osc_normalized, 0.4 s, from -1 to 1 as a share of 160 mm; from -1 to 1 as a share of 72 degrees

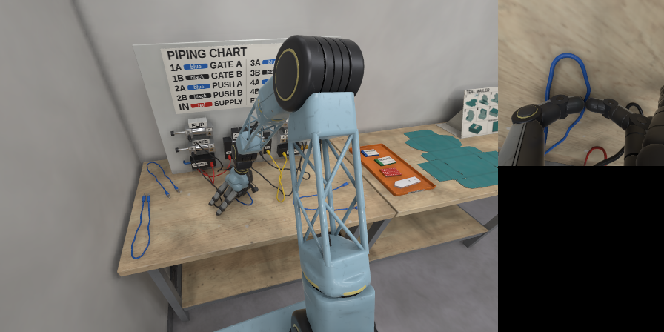R 673 47 8, 10 10 -99, -41 91 6, 1, tips 0 -8 158, 30 125 157, 0 17 160, -30 122 159. Base. Head -16 40. Camera 22 180 750, 74 -21 -64, -28 -96 0

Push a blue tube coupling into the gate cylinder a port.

[-0.142, 0.006, 0.094, 0.007, -0.003, 0.000, 1.00, 0.000, 0.080, -0.069, 0.000, -0.052, 0.042, 0.000, -0.159, -0.102, 0.000, -0.061, 0.047, 0.000, 0.000, 0.000, 0.000, 0.000]
